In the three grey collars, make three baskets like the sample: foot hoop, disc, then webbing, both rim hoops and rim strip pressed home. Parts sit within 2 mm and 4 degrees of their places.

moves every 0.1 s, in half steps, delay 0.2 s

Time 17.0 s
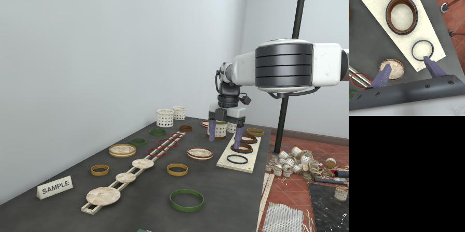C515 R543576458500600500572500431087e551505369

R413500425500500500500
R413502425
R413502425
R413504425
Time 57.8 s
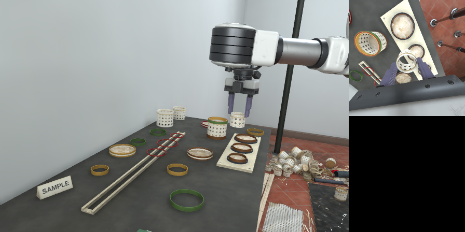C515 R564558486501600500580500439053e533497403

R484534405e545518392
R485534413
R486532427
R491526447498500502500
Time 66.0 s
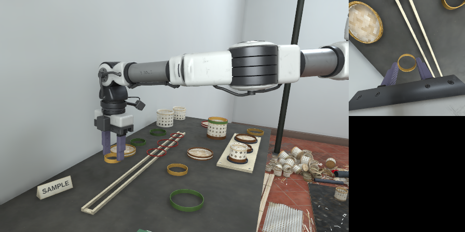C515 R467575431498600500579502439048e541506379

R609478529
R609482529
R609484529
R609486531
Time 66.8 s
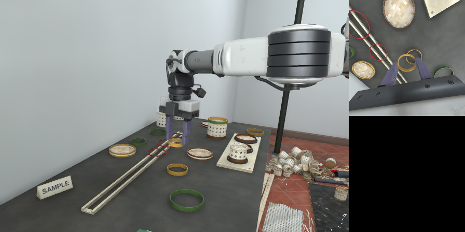C515 R514568443499600500579501439038e552499362

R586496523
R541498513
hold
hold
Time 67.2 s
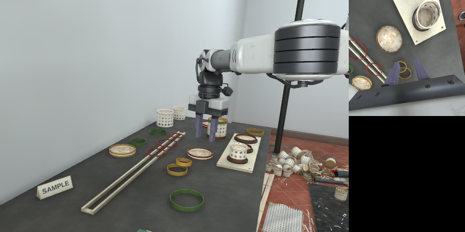C515 R531567447500600500579500439038e553498360

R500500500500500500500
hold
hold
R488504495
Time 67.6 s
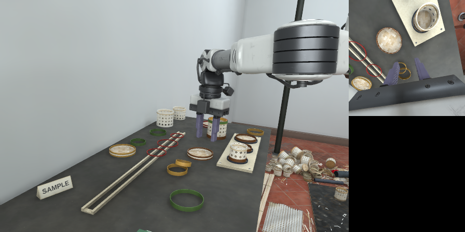C515 R531567447500600500579500439041e553498360

R473512490
R457524486502494500500
R444532483502486500518
R442538483500484500500
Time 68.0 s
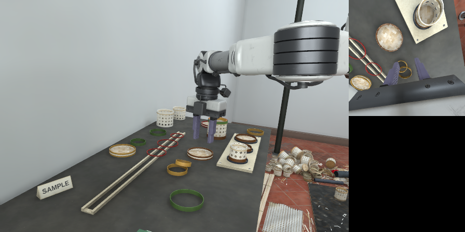C515 R526570446500600500580500440041e553500360

R450538484500484500500
R467532489500484500500
R481522494500486502500
R492512499500492502500
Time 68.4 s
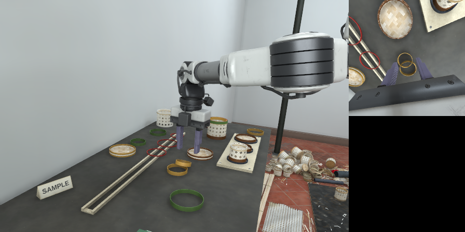C515 R516577442500600501586500449055e553503361

hold
hold
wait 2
R500504502485498507500
R502506506471498516500
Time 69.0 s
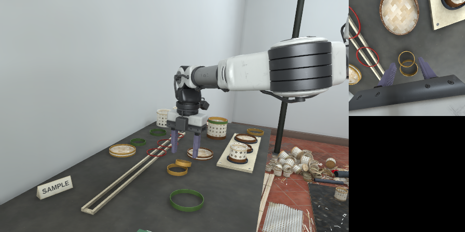C515 R514579442500600501589501454059e553505361

R503508510466500521500
R502508506467500519500
R500510502479500512500
R498512498
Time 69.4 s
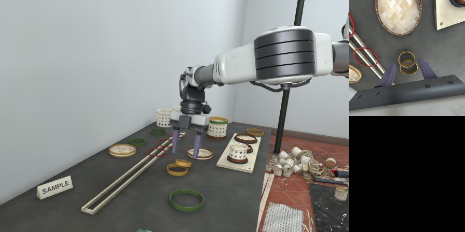C515 R515580443490598484589501454059e547500369

R498516496
R498516496e503516494
R498514496
R498512498
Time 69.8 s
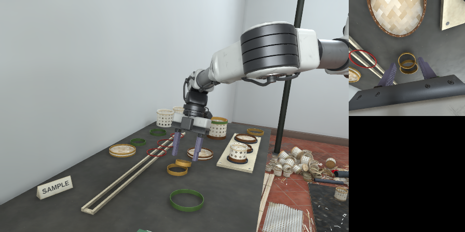C515 R514583443485596475589502454059e544500374

hold
R500502500
R500500498500500500482
hold
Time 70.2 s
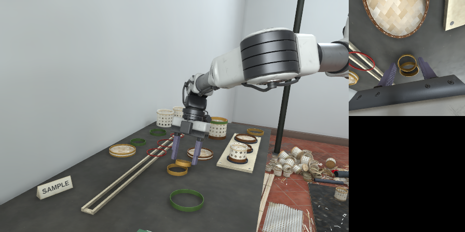C515 R514585442485596475589502454059e544502373

hold
hold
hold
hold
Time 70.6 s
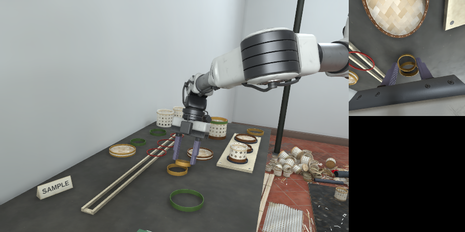C515 R514585442485596475589502454048e544502373

hold
R500500500500500500490
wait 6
R502492502
R502484504502500498500
R502480506513500493500
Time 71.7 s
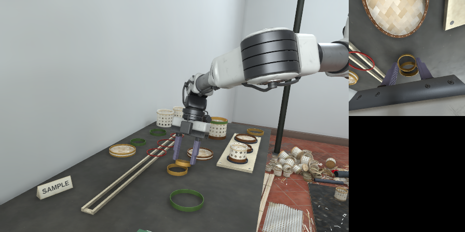C515 R514585442485596475589502454048e544501373

R505478508527500484500
R505476508534500479500
R505476508533500481500
R502486506521500488500
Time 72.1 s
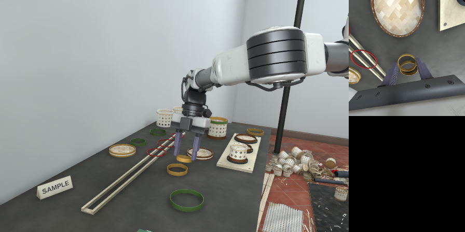C515 R515580444493599488589501454048e549502366

hold
hold
R500500500
R502498500
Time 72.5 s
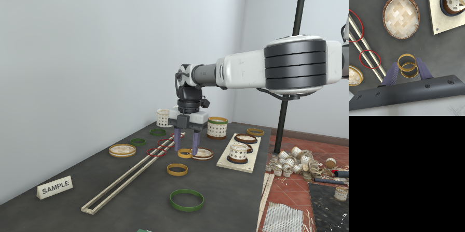C515 R515578445500600500589500454048e551504363

R510488503
R523476506
R547470510
R569470514
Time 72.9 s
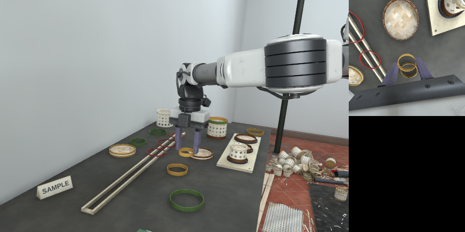C515 R518575445500600500589500454048e552503363

R588474521
R596476524e502494498
R600482524e496498502
R598486524e493500509
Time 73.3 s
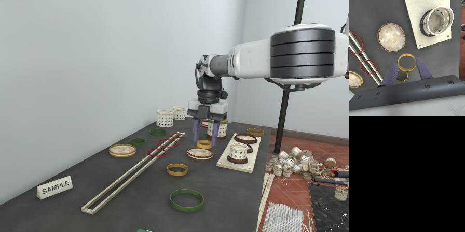C515 R535570449500600500589500454048e553500361

R590492521
R576496518
R555502513
R535504509
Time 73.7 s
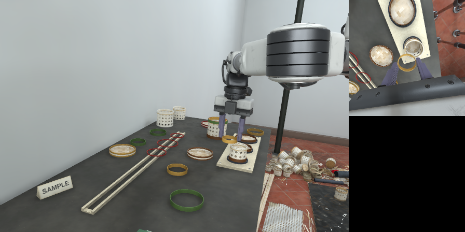C515 R554568453500600500589499454048e551500364

R516504505
hold
hold
hold
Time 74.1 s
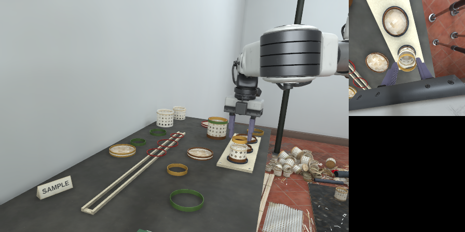C515 R559568454501600500589499454048e550500365

hold
R500510500
R500520502
R500522502
R500518502
R500514500
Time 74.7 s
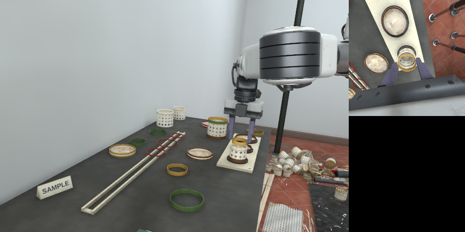C515 R559571455501600500589499454048e549502366

R500514500
R500514500
R500516500
R500518500
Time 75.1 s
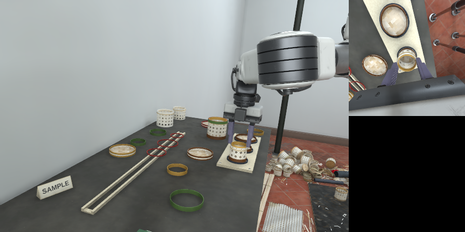C515 R559573455501600500589499454048e549503366

hold
hold
R500508500
R500502500500500500510
R500502500500500500509
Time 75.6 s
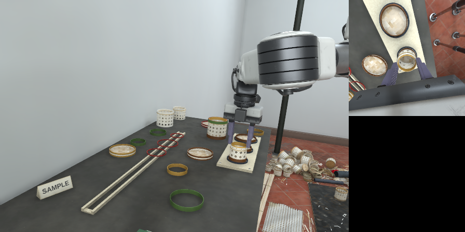C515 R559574455500600500589499454048e549503366

hold
hold
hold
hold
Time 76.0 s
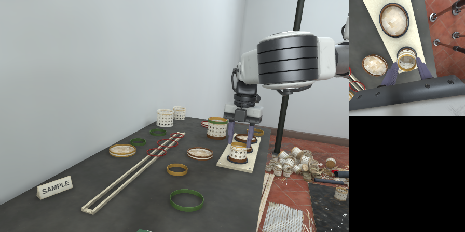C515 R559574455500600500589500454048e549503366

R500498500
hold
hold
hold
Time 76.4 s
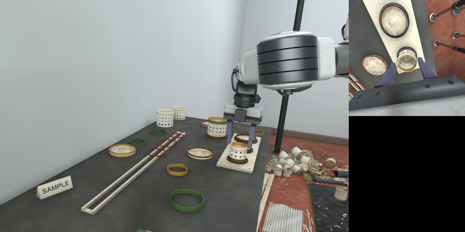C515 R559574455501600500589499454057e549503366

R498482500
R490468503
R461472513
R430486526500500500512e484498525
R409496534e479504532
